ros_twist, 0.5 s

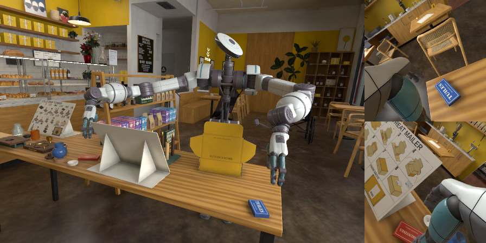R 778 -756 167, 1 0 -100, 95 31 1, 84, tips 21 6 153, 30 110 155, 6 110 155. L 973 247 149, -1 -2 -100, -100 -2 1, 119, tips 21 15 151, 30 -131 153, 6 -132 153. Base. Camera 1881 58 530, -95 -22 -21, -23 97 4

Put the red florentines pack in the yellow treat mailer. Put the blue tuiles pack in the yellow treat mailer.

right_twist: {linear: {x: 0.000, y: 0.000, z: 0.000}, angular: {x: 0.00, y: 0.00, z: 0.00}}
right_gripper: {position: 0.083}
right_thumb: {thumb_x: 0.000, thumb_y: 0.000, thumb_z: 0.000}
right_index: {index_x: 0.000, index_y: 0.000, index_z: 0.000}
right_middle: {middle_x: 0.000, middle_y: 0.000, middle_z: 0.000}
left_twist: {linear: {x: 0.093, y: -0.079, z: -0.034}, angular: {x: 0.01, y: 0.00, z: 0.30}}
left_gripper: {position: 0.119}
left_thumb: {thumb_x: 0.000, thumb_y: 0.000, thumb_z: 0.000}
left_index: {index_x: 0.000, index_y: 0.000, index_z: 0.000}
left_middle: {middle_x: 0.000, middle_y: 0.000, middle_z: 0.000}
cmd_vel: {linear: {x: 0.000, y: 0.000}, angular: {z: 0.000}}
